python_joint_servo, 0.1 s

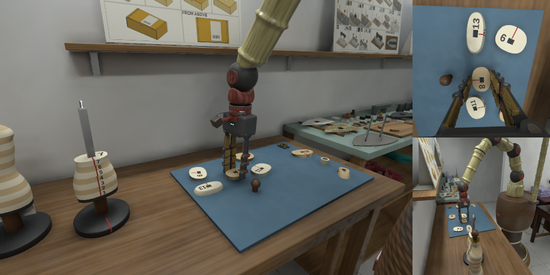R joints -6 20 39 91 0 30 96, 569 55 37, 1 0 -100, 100 -1 1, 45. Torso joints 179. Camera 148 473 355, 76 -55 -34, -58 -81 1
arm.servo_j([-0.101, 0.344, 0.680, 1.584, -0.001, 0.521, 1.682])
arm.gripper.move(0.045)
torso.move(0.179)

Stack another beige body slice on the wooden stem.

arm.servo_j([-0.133, 0.300, 0.650, 1.595, -0.002, 0.581, 1.715])
arm.gripper.move(0.041)
